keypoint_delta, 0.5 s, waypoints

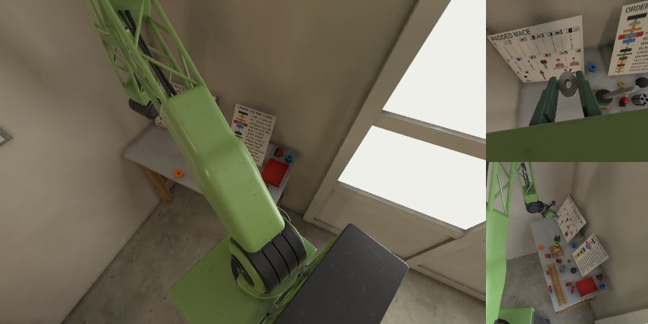R -309 708 851, 24 67 71, 95 1 -32, 31. Base. Camera 1066, 0 80 60, 100 0 0

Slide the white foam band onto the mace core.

R566464447521501497510500492 B500500500
